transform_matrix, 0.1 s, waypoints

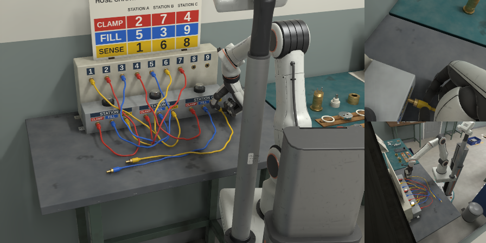R 617 142 28, 18 51 -84, 22 -85 -47, 0, tips 25 52 153, 27 82 155, 9 64 89, -14 60 80, -31 59 72. Base. Camera -1064 387 926, 87 -5 -49, -5 -100 2
matrix: 0.957 0.224 0.182 0.617 0.103 -0.855 0.508 0.142 0.269 -0.468 -0.842 0.028; gripper: 0.000; thumb: 0.025 0.052 0.153; index: 0.027 0.082 0.155; middle: 0.009 0.064 0.089; ring: -0.014 0.060 0.080; little: -0.031 0.059 0.072
base: 0.000 0.000 0.000

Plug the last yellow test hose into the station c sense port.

matrix: 0.957 0.224 0.184 0.619 0.102 -0.855 0.509 0.143 0.271 -0.468 -0.841 0.029; thumb: 0.029 0.068 0.146; index: 0.028 0.068 0.148; ring: -0.014 0.061 0.080
